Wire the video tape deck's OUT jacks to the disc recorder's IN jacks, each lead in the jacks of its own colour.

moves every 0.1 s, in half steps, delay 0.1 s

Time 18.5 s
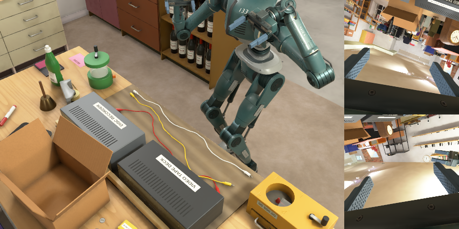C542 R510693642509509401600501510110e512761715 L562673544418530451554514417110e644712537

hold
B501501501
B504505504
B508510507
B512516511
B515520514
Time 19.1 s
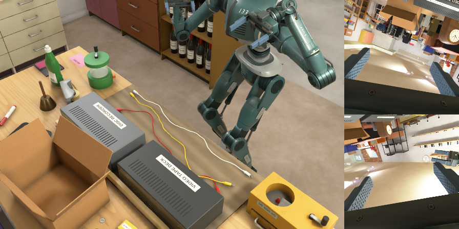C542 R510693637511508401599502511110e510761708 L563672540419529450556514418110e646712533

B518524517
B521528520
B524531523
B525533524
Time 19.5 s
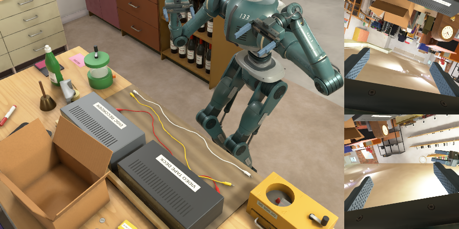C542 R509693614517509402598501518110e505761688 L568673522422530445561514422110e651712521

B527536525
B527537526
B527537526
B527536526
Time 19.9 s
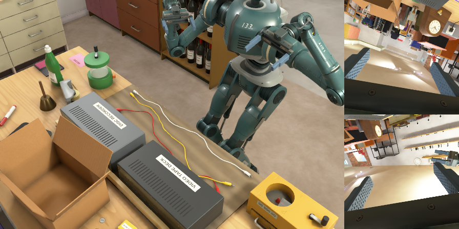C542 R510693591524509403597501524110e500761660 L575673502426530439566514426110e659712505

B527535525
B526534524
B523532522
B521528521
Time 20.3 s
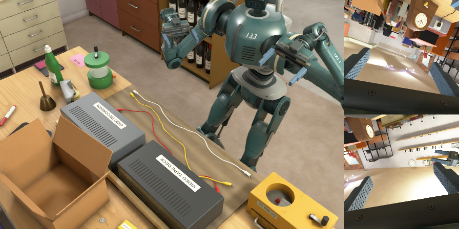C542 R513693565532509405595501532110e497761634 L584673481431530434571514432110e668712492

B519525518
B516521515
B512516512
B509511508
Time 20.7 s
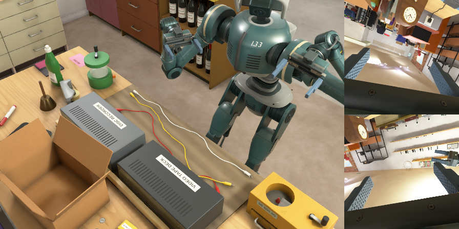C542 R516693547536509407593501537110e497761617 L592673468434530431575514435110e674712483

B505506505
hold
hold
hold
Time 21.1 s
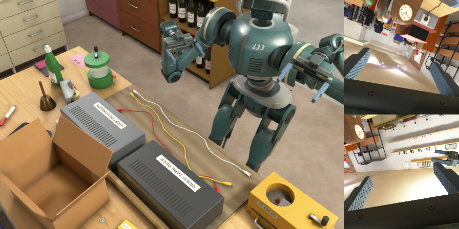C542 R517693543538509408593501538110e497761614 L594673465435530430576514436110e675712482

hold
hold
hold
hold
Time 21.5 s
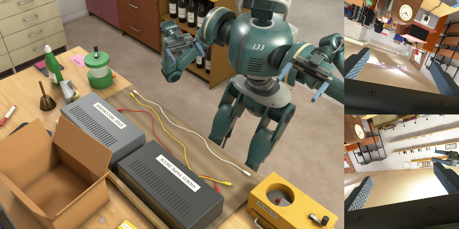C542 R517693544538508408593501538110e497761615 L594673465435530430576514436110e675712482

E494500
E473502
E443503
E417505
E408505
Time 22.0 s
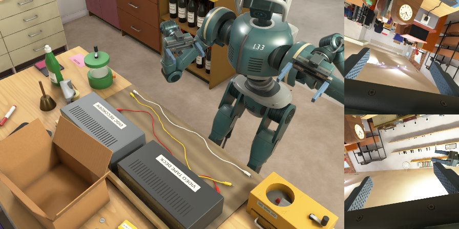C542 R517693544538509408593501538110e497761614 L594673465435530430576514436110e675712482

E422505
E451503
hold
hold
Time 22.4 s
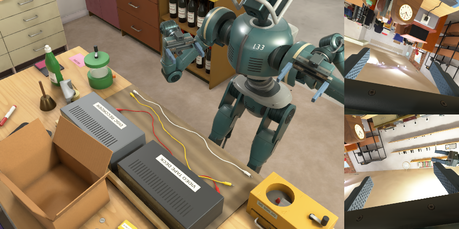C542 R517693544538509408593501538110e497761614 L594673465435530430576514436110e675712482

hold
hold
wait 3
L499502499501500501500
L497504497507498504500
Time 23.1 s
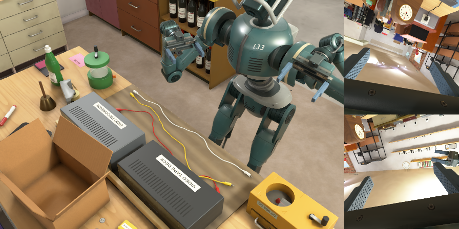C542 R517693544538509408593501538110e497761614 L594673465435530430576515436110e675712482

L494508495513496509500
L491512495519496515500
L487516493526496519500e487510493
L484518491532494521500e486508492
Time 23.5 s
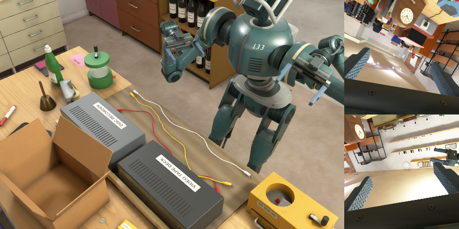C542 R517693544538509408593501538110e497761614 L591676464434534433575535444110e674713481

L481522491538490524500e488508492
L477526490543488527500e487510491
L473528491548486528500e484510488
L470532491552486529500e483510489
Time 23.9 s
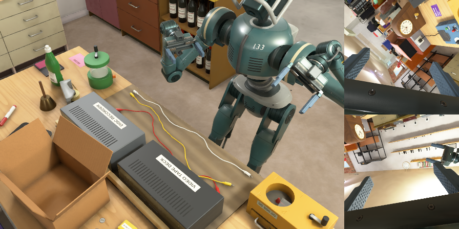C542 R517693544538509408593501538110e497761615 L587681462433541438570562464110e671715479

L466534493555484532500e480514489
L463536496556480530500e478510488
L462536497561478529500e477506487
L459538500562476527500e477504487
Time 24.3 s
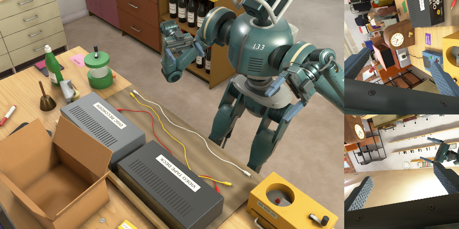C542 R517693544538509408593501538110e497761615 L579689460430550448555583506110e666717477

L456540503562474525500e473502485
L455540505563472523500e468504484
L455538507562470522500e470502486
L456538509557470518500e471498487
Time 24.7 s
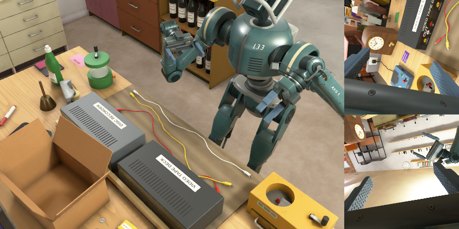C542 R517693544538509408593501538110e497761615 L569698461431559459533577555110e659718473

L459538511554470515500e473496488
L461536513551470512500e473494488
L462534514548468509500e475492488
L465532514546468507500e473492488
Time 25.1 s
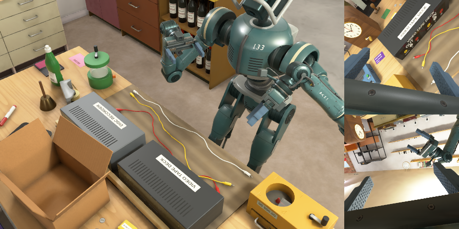C542 R517693544538509408593501538110e497761614 L560706464434567468510551585110e653717471

L471530511541470506500e478492491
L474528511536474506500e481494494
L478524509530474503500e484492494
L482522508526478502500e483492495
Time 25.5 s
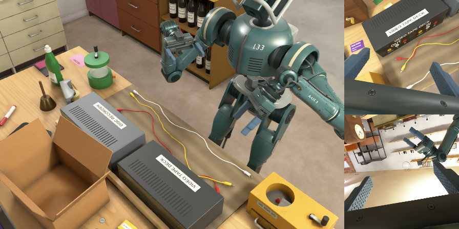C542 R517693544538509408593501538110e497761614 L553713467438574473487523596110e649715469

L485518508521482501500e487490496
L489514506516484501500e490494496
L492510503510488501500e494494497
L496508502506494500500
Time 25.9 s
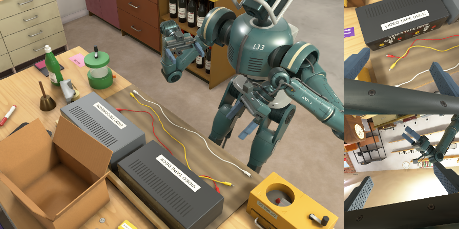C542 R517693544538509408593501538110e497762614 L551716468440576475477513596110e646714468

L499502501503498500500
hold
hold
R494502503505498507460 L494500500504492501460
R486506506510496515460 L490500502506482503460
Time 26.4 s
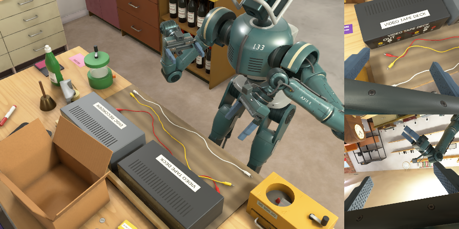C542 R516693544538511408592503539108e496760615 L550716468441576475473511596109e645713468

R474510511518494522460 L483500503509476503460
R465514514521494528460 L476498505510470504460
R454520520522494529460 L466498507510468504460
R446526523522492529460 L462500509510468504460
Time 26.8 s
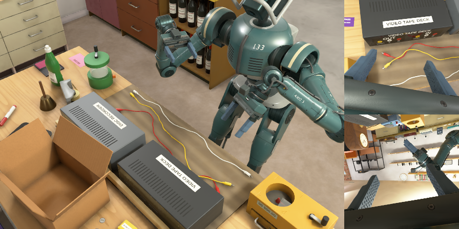C542 R510696546538528412589513543076e487751619 L546716469444577469456504590078e636714466

R439528525524492530462 L458500510512466505461
R436528525524494530500e468450552 L458500510512466505500
R434528527522494529500e469442569 L455502510510468504500
R436528528522494529500e475446562 L455504510510468504500e439486504
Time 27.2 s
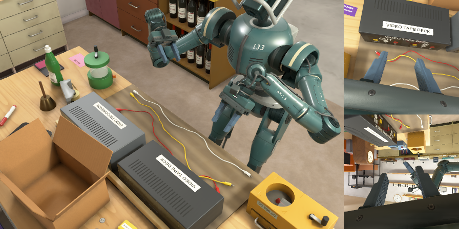C542 R497702551533551421583524551040e480740630 L537716471450578462435496576042e620713466

R436530528522492529500e479446555 L455508510512468505500e448476506
R437530526522492529500e484444556 L461514510512468505500e456476506
R437532526522494529500e488444551 L475526504512468505500e471486508
R437534526522494529500e493450543 L489536500512468505500e483498503
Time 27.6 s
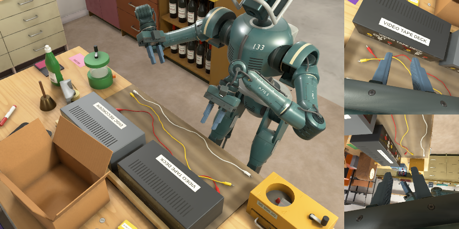C542 R482709557524570433573532560034e476728641 L528719473458580457419488557034e611709467

R440538523521494530500e497460533 L503540497512468505500e497502500
R441542522521494530500e500466527 L514542494510468504500e507500495
R446546523522494529500e499478518 L522540493510468504500e514506499
R449550523524494530500 L525540493513468504500e513516498
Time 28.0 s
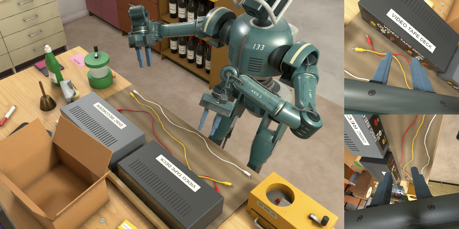C542 R468719563508585449561537570034e476721647 L530729472467582454407480531034e611709467

R454554520524492530500 L525538493513468504500e513512498
R457558517522492529500 L524536492512468505500e515500498
R462558514522494529500 L524534492510468504500e517502497
R468556514521494530500 L524534492510468504500e513508498
